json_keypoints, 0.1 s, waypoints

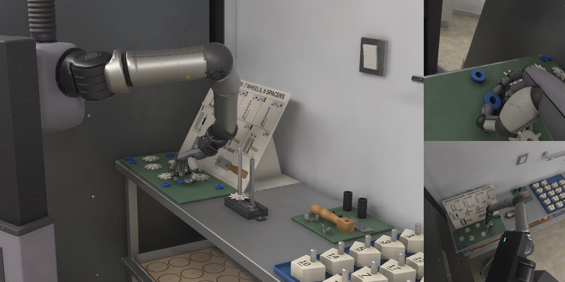R 350 -182 10, -37 -2 -93, -9 100 2, 10, tips 15 23 90, 14 55 92, 5 37 54, -8 34 49. Base. Camera -977 -1277 593, 78 58 -26, 60 -80 0
{"arm": {"points": [395.0, -179.4, 121.4, 351.6, -197.0, 9.9, 348.8, -166.8, 10.4], "thumb": [15.0, 22.7, 90.4], "index": [14.5, 54.7, 91.7], "middle": [5.1, 36.6, 54.2], "ring": [-8.3, 33.8, 49.4]}, "base": [0.0, 0.0, 0.000]}

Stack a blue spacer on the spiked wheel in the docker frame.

{"arm": {"points": [392.5, -192.4, 139.0, 348.8, -204.9, 27.4, 346.9, -185.0, 27.7], "thumb": [14.0, 25.7, 89.4], "index": [15.0, 49.6, 89.9], "middle": [5.1, 37.6, 52.5], "ring": [-8.3, 34.8, 47.6]}, "base": [0.2, 0.2, 0.001]}
